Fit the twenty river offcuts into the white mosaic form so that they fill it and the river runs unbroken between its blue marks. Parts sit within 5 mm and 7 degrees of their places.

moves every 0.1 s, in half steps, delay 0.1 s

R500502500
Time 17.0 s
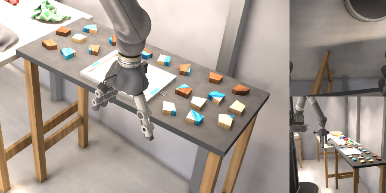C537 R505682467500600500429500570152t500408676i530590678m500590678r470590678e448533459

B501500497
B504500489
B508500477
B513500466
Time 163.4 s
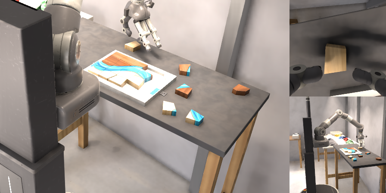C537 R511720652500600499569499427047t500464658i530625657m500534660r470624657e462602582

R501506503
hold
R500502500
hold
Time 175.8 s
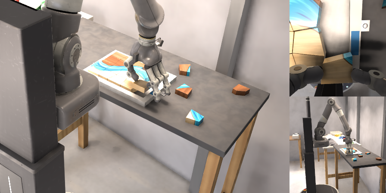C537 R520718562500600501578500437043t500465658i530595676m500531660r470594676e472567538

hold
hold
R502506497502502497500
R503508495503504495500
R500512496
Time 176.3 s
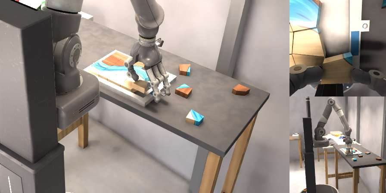C537 R520719561501600501577500437043t500465658i530595676m500531660r470594676e472567538

R500514500
R498516503
R497514505
R498514503
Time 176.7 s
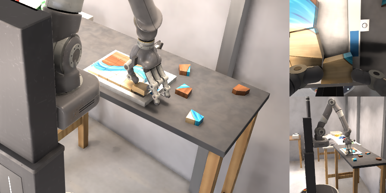C537 R520721561502600502577500436043t500465658i530595676m500531660r470594676e473568539

R500514500
R501514498
R499512497
R498510499
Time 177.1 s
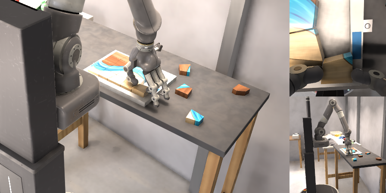C537 R520724561502600502576500436043t500465658i530595676m500531660r470594676e475569541

hold
R501504498
hold
hold
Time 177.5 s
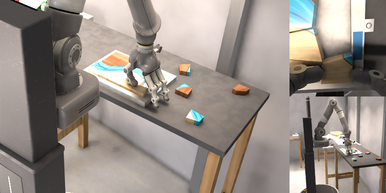C537 R520725561502600502577500436043t500465658i530595676m500531660r470594676e476569542

hold
Rt500503499m500495499
Rt500501500m500499500
R500500500t500499500m500501500
R500494500
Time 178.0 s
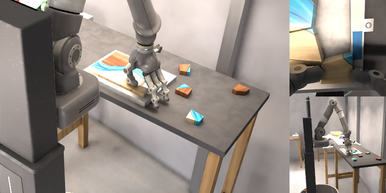C537 R520725561502600502577500436044t500465658i530595676m500532660r470594676e476569542

R504486498
R508480495i500511494m500502500r500511494
R524480484500496500500i500517491r500520489
R549480468500494500500i500517490r500520489
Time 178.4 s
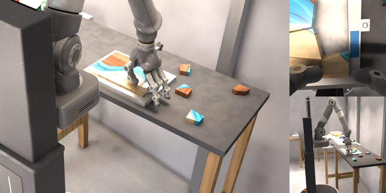C537 R521722561502600502577500436045t500464658i530597675m500533660r470596675e474568539

R570484456499494502500i500516490r500515490
R584492445497492501500i500514490r500512491
R590498442497492501500i500510492r500509493
R591502440499492502500i500505495r500506495
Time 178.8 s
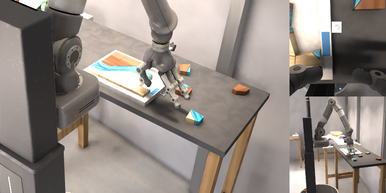C537 R535718552502600502580500440046t500464658i530619662m500534660r470618662e480568536

R591504440500492500500i500503497r500502498
R591504440498490499500i500503497
R585506443497492501500i500503497r500503497
R576510450498494499500i500503497
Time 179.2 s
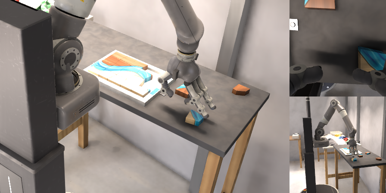C537 R555718538501600501584500446047t500464658i530620661m500534660r470622660e493572534

R557512462498494499500i500503497
R531512479i500503497
R511510493
R504508498i500506494
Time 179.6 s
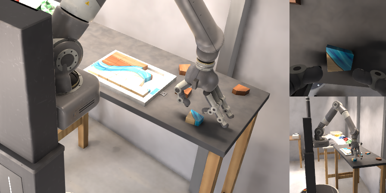C537 R568720530500600500586500449047t500464658i530618663m500534660r470622659e503577532

hold
hold
hold
R499502502
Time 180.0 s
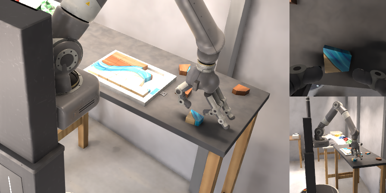C537 R568721529500600500586500449047t500464658i530619662m500534660r470622659e503578532

R499502502
R499502502
hold
hold
R500510500
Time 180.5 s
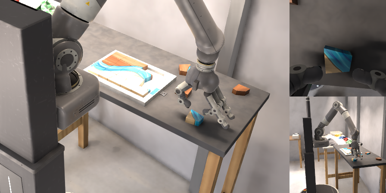C537 R568721530500600500586500449047t500464658i530619662m500534660r470622659e503578533

R498520499
R501526498
R501526498
R501524498
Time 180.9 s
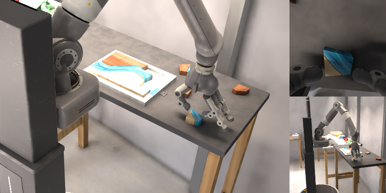C537 R568724530500600500586500449047t500464658i530619662m500534660r470622659e505579533

R500518500
R500512500
R498508499
hold
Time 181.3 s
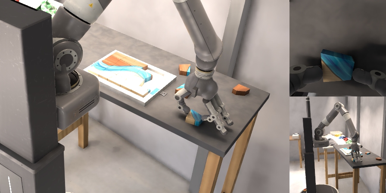C537 R568727530500600500586500449047t500464658i530619662m500534660r470622659e508581534

hold
Rt500503500m500496500r500503497
Rt500504500m500495500
hold
Rt500501499m500495499r500503497
R500504500t500503498i500503497m500491497r500501499
Rt500506497i500499501m500488495r500496503
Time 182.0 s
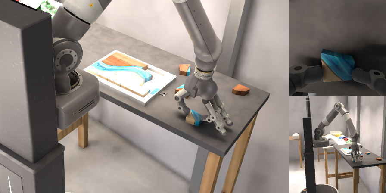C537 R568728529501600500586499449044t500465658i530619662m500532661r470621660e508581534

Ri500495504m500488495r500493506
R499500502i500494504r500493506
R499494502i500494505r500495504
R500482500i500494504r500495503
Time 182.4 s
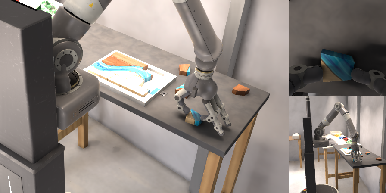C537 R568727530500600500586500449044t500465658i530612667m500532661r470613667e508581534

R496470502i500492505r500497502
R487462513
R473460526i500495503r500495503
R454468547500498500500i500496502r500496502
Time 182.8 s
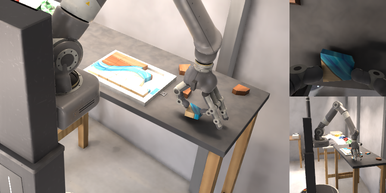C537 R566720532501600500586500449044t500465658i530605672m500532661r470609670e503577533

R438478561
R433488567i500496502r500497502
R430498568i500496502r500495503
R429502569
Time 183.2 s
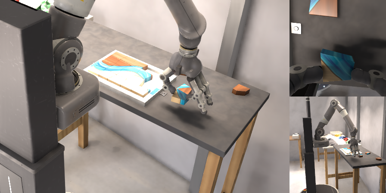C537 R550716547501600500586499450044t500465658i530600674m500532661r470603673e488571536

R428502571i500497501r500499500
R428504571r500499500
R431506570501498503500i500498501r500499500
R437508563i500497501r500497501
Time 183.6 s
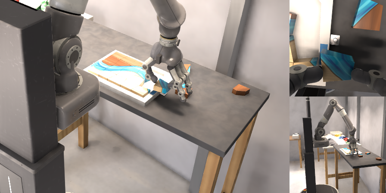C537 R535716562500600500587499450044t500465658i530597675m500532661r470600674e479569540

R448508553
R466510534r500496501
R484510516
R494508506
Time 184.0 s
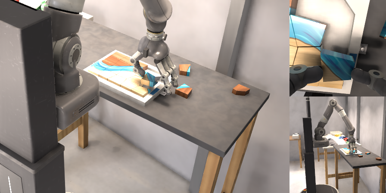C537 R526718570500600500587500450044t500465658i530594677m500532661r470595676e475570543

hold
R500504500
hold
hold
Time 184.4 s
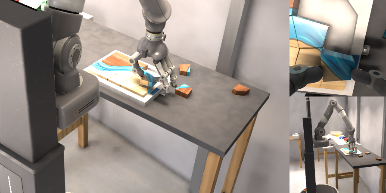C537 R526718571500600500587500450044t500465658i530594677m500532661r470595676e475570543

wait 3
R501502498
hold
R501502498
hold
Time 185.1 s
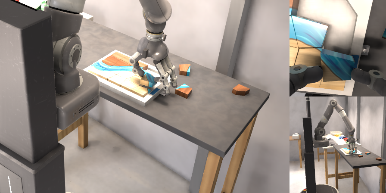C537 R526718570500600500587500450044t500465658i530594677m500532661r470595676e475570543

hold
R500504500498500499500
R501508503
R501514503
R500516500
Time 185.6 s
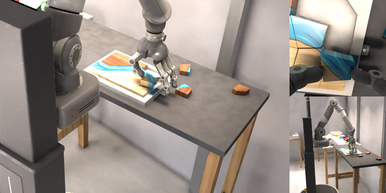C537 R526719571500600499587499450044t500465658i530594677m500532661r470595676e475570544

R497514498
R492514498
R492514498
R497514498
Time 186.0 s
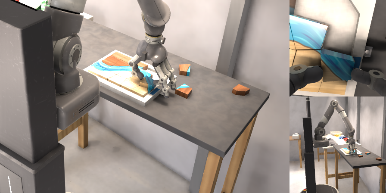C537 R526722571500600499587499450044t500465658i530594677m500532661r470595676e477572546

R501514498
R501512498
R501510498
hold
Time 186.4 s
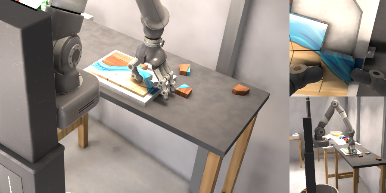C537 R525724570500600499587499450044t500465658i530594677m500532661r470595676e478573547

R500504500
hold
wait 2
Rt500504499m500494498
Rt500499500m500499500
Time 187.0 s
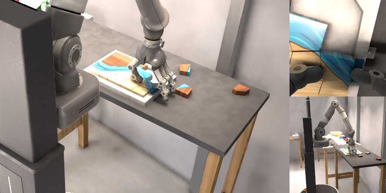C537 R525725570500600499587499450044t500465658i530594677m500532661r470595676e478573547

R500500500t500499502m500501500
R500494500
R503486499500502500500t500500501i500504498m500503500r500504498
R505480499500506500500t500501498i500516492r500516491
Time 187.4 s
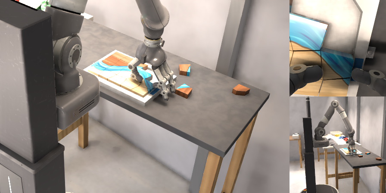C537 R526723570500600499586499450046t500464660i530594676m500533661r470595675e477572546

R516478500500520500500t500500498i500520489r500520489
R531480502500542500500i500519488r500516490
R545484503499560502500i500515489m500500499r500515490
R553492501499572502500i500511491
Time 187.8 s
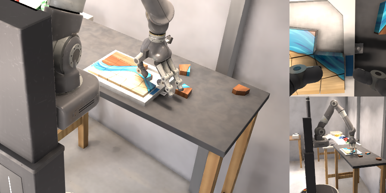C537 R532718570500600499568500427047t500464658i530617663m500534661r470617663e476572547

R557498501500576500500i500507494r500508494
R560502501501578498500i500504497
R560502501501578498500i500502498
R560502501500578500500r500501499
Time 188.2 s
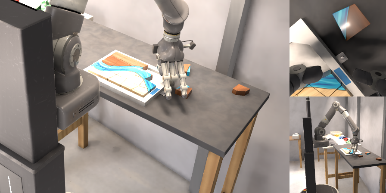C537 R543718570499600500522500402047t500464658i530625657m500534660r470624658e478576553

R559502502500578500500
R559504502499578497500i500505496
R553506501499574497500i500505496
R547510500501564498500r500502498
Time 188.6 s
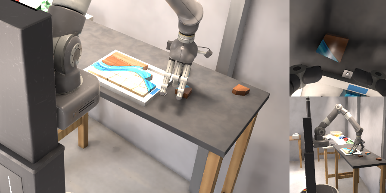C537 R557718571499600500456499410047t500464658i530623659m500534660r470623658e482587564

R537514501501548498500
R522514499500526500500
R509510501500510500500
R503506499
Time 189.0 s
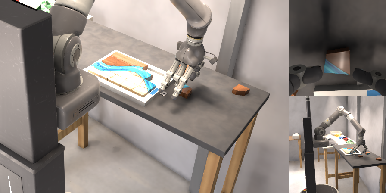C537 R563720571499600500435499424047t500464658i530625657m500534660r470623659e485592568

hold
R499504497500500500500
hold
R500502500
hold
R499506502
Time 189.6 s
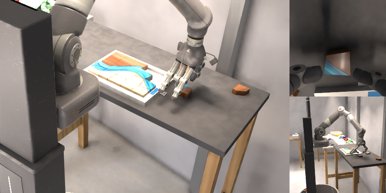C537 R563721571499600500435500424047t500464658i530625657m500534660r470623659e485592568

R497514501499500497500
R497522501
R497528501
R500526500
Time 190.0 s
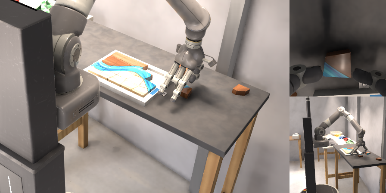C537 R563724571500600500435500424047t500464658i530625657m500534660r470623659e485593569

R500522500
R500516500
R500510500
R500506500t500504500m500495500r500502498
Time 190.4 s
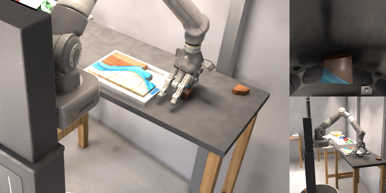C537 R563728571500600500435500424047t500464658i530625657m500534660r470623659e487596570

hold
R500502500m500495500
Rt500501499m500496499r500502498
Rt500503498i500497502m500492497r500500499
Rt500506497i500493506m500489496r500496503
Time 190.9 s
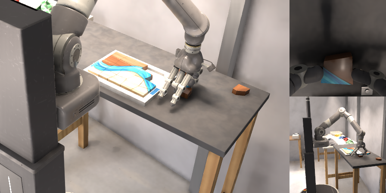C537 R563728571500600500435500424044t500465658i530625657m500532660r470622660e487596571

R500500500i500493506m500488496r500493506
R500496500i500492506r500493505e501488491
R500488500i500492506r500495504e498484487
R500476500500498500500i500492506r500496503e490482489
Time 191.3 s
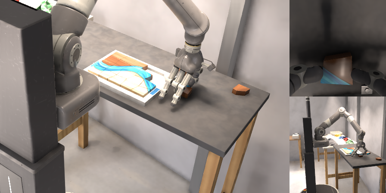C537 R563727571501600500435500424044t500465658i530616664m500531660r470612667e487595570

R495466501500490500500i500492505r500494504
R485460505500478500500i500492505r500497502
R474464508500462500500i500492505
R464472514500444500500i500492505r500499500
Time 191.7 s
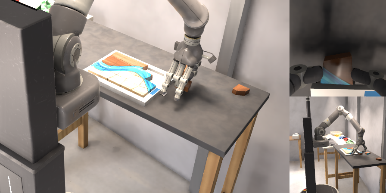C537 R560718572501600500449501414044t500465658i530605671m500531660r470607671e483588565

R455484517499430502500
R452494518499424502500i500497502r500498501
R450500517500424500500i500499500r500495503
R450502517502426501500
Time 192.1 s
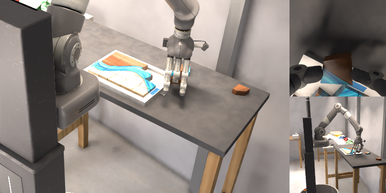C537 R551716576501600500496500400044t500465658i530600675m500531660r470606671e480582560

R449502519501426503500
R452504518499424502500i500498501r500498501
R455506517500428500500
R459508515500438500500i500497501r500499500
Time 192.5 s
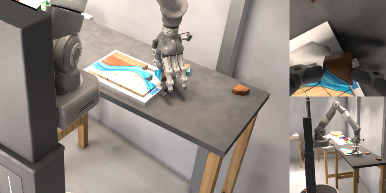C537 R540716580500600500552500415044t500465658i530598675m500531660r470601674e477576554

R468510511500454500500
R483512506501474503500i500498500r500498501
R494510503501490503500i500498501r500497501
R500506500500498500500
